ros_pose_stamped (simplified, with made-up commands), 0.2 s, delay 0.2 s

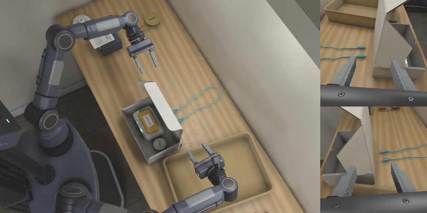R 604 -181 210, -10 88 -47, 99 11 1, 60. L 563 240 210, 7 -88 -47, -100 -8 -1, 60. Base. Camera 305 -428 1571, 16 33 -93, 92 -38 2
right_pose: {position: {x: 0.6037, y: -0.1811, z: 0.2104}, orientation: {x: -0.570, y: -0.639, z: -0.346, w: 0.383}}
right_gripper: {position: 0.0596}
left_pose: {position: {x: 0.5627, y: 0.2401, z: 0.2103}, orientation: {x: 0.630, y: -0.583, z: 0.379, w: 0.346}}
left_gripper: {position: 0.0601}
base: {forward: 0.0000, left: 0.0000, turn_left: 0.000}

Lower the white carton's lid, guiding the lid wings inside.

right_pose: {position: {x: 0.5894, y: -0.1470, z: 0.1985}, orientation: {x: -0.557, y: -0.651, z: -0.341, w: 0.387}}
left_pose: {position: {x: 0.5532, y: 0.2027, z: 0.1970}, orientation: {x: 0.614, y: -0.599, z: 0.373, w: 0.354}}
base: {forward: 0.0000, left: 0.0001, turn_left: 0.000}
